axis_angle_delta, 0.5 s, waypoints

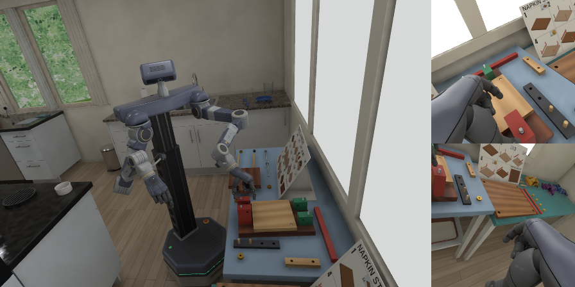R 423 -305 201, 6 12 -99, 100 -8 5, 48, tips 15 4 125, 16 90 126, 6 43 74, -10 40 66, -21 39 60. L 647 -32 173, 23 -28 -93, -85 -53 -5, 49, tips 15 -4 124, 15 -91 126, 6 -43 75, -10 -40 66, -21 -39 60. Base. Camera 1285 -651 887, -71 55 -43, 66 74 -13

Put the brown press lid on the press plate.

right position: 1.1 6.1 -4.3; rotation: 0.42 -0.16 -0.89 17.3; gripper: 4.3; thumb: 0.0 0.2 0.0; index: 0.0 -0.4 0.0; middle: 0.1 0.0 0.0; ring: 0.0 0.0 0.1; little: 0.0 0.0 0.0
left position: -0.5 1.6 0.6; rotation: 0.01 0.05 -1.00 20.0; gripper: 3.4; thumb: 0.0 -1.3 0.0; index: 0.0 1.0 0.0; middle: 0.0 0.0 -0.3; ring: 0.1 -0.1 -0.2; little: 0.0 -0.1 -0.1
base: 0.0 0.0 0.0
